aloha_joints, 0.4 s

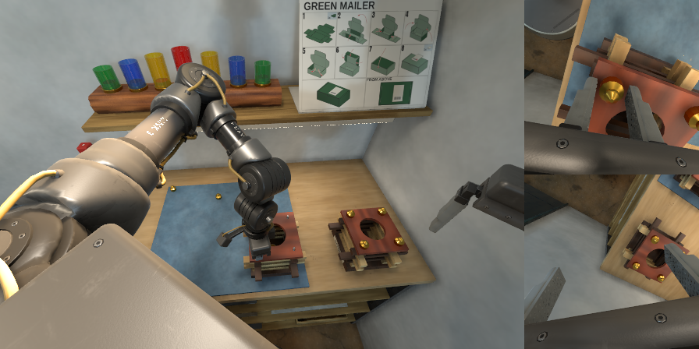R joints 146 20 -125 126 -49 36 -156, 404 -157 468, 0 0 -100, 19 98 0, 110. L joints 92 25 -121 135 -67 -19 150, 345 199 170, 0 0 -100, 71 71 0, 32. Torso joints 926. Base. Head 32 46. Camera 119 42 763, 59 37 -72, 53 -85 0
[1.610, 0.438, -2.107, 2.352, -1.165, -0.331, 2.621, 0.29, 2.555, 0.341, -2.186, 2.197, -0.852, 0.620, -2.721, 1.00, 0.926, 0.000, 0.000, 0.000, 0.555, 0.800]

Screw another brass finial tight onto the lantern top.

[1.603, 0.443, -2.095, 2.355, -1.177, -0.332, 1.798, 0.14, 2.556, 0.341, -2.186, 2.195, -0.852, 0.623, -2.723, 1.00, 0.925, 0.000, 0.000, 0.000, 0.554, 0.800]
